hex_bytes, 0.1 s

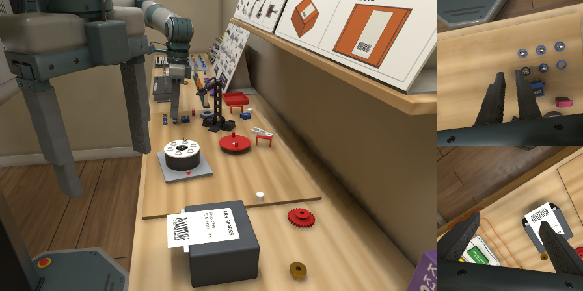R -131 187 307, 0 100 0, 51 0 86, 97. L -148 373 926, -12 99 -2, -12 1 99, 17. Camera 433, 0 47 88, 100 0 0

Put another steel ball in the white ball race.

8058027FD8008008003DE80183F8108078017F0DD2
